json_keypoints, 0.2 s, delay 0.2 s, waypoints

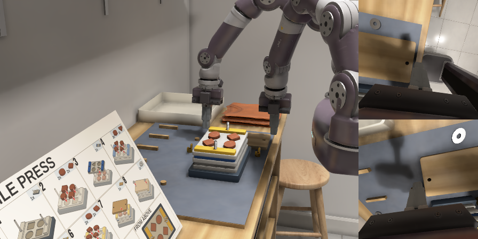R 495 -203 59, 2 11 -99, -100 0 -2, 0. L 271 -202 62, 0 -19 -98, -100 1 0, 0. Base. Camera 151 1191 548, 29 -91 -31, -95 -30 -1
{"right": {"points": [492.8, -216.0, 178.6, 505.3, -203.3, 59.5, 485.3, -203.2, 59.1]}, "left": {"points": [270.7, -179.0, 180.2, 260.9, -201.7, 62.3, 280.9, -201.8, 62.4]}, "base": [0.0, 0.0, 0.000]}

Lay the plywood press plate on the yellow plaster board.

{"right": {"points": [492.5, -215.1, 157.5, 505.0, -202.3, 38.5, 485.0, -202.3, 38.1]}, "left": {"points": [270.7, -177.8, 158.0, 260.8, -200.5, 40.1, 281.0, -200.7, 40.2]}, "base": [-0.2, -0.1, 0.000]}
